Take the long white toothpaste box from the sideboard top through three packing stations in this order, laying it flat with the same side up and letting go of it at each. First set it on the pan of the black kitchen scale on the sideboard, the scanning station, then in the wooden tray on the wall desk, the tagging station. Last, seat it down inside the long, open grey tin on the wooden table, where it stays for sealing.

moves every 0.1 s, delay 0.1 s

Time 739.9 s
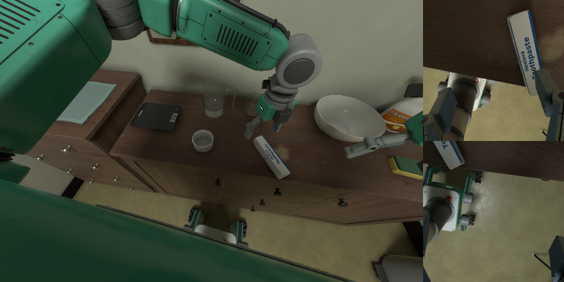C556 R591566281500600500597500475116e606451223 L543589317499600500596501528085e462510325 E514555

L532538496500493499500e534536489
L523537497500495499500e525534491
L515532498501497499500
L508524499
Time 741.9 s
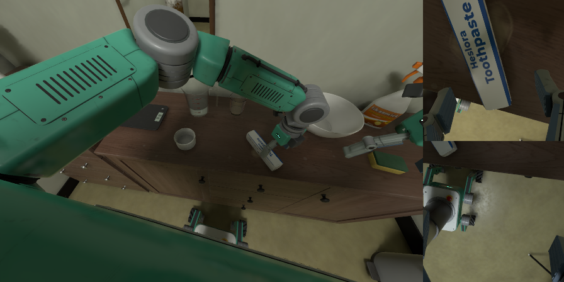C555 R589567282499600500597501475116e600451225 L558612316498600500592501538085e475528320 E514555

hold
hold
hold
hold
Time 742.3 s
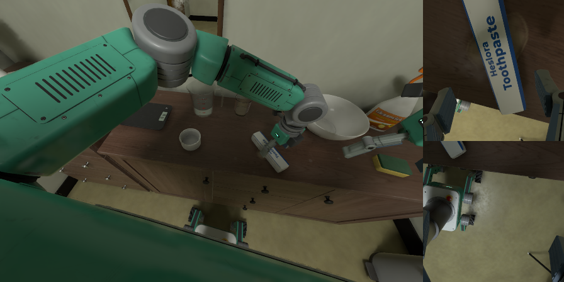C556 R591566281501600500597499475116e606451223 L560612316500600500593500538085e481528318 E514555

hold
hold
L494500508500498499500 B500500500
L492504516500497499500
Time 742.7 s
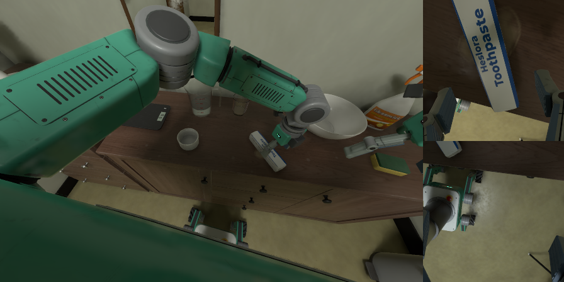C556 R591567281500600500597500475116e605451223 L560612315499600500593501538085e479529319 E514555

L492514519500496500500
R500499499 L494523516500496500500
L495524509
L497517503e501517499
